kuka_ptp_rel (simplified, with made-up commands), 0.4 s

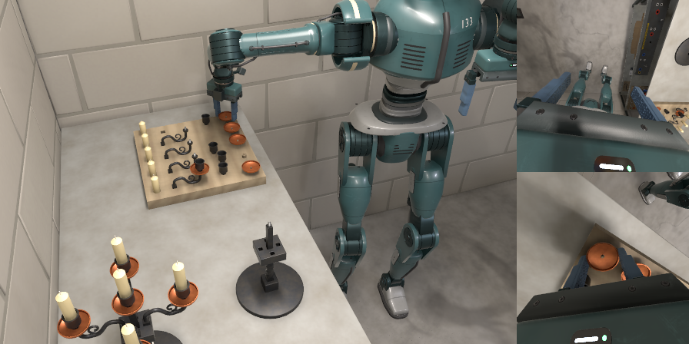R joints 103 80 107 101 94 60 32, -174 -550 914, 0 0 -100, 55 83 0, 54. L joints 117 13 -89 85 -64 99 -105, 417 -4 1257, 0 0 -100, 0 -100 0, 110. Torso joints 495. Base. Camera 1214 -563 1780, -77 7 -63, 10 99 -2

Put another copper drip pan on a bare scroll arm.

R: PTP_REL {A1 -1.66, A2 -4.28, A3 -3.86, A4 1.93, A5 -1.00, A6 5.03, A7 -8.81}
R: GRIP(44.3)
L: PTP_REL {A1 -0.01, A2 -0.03, A3 -0.01, A4 -0.06, A5 -0.01, A6 0.01, A7 -0.03}
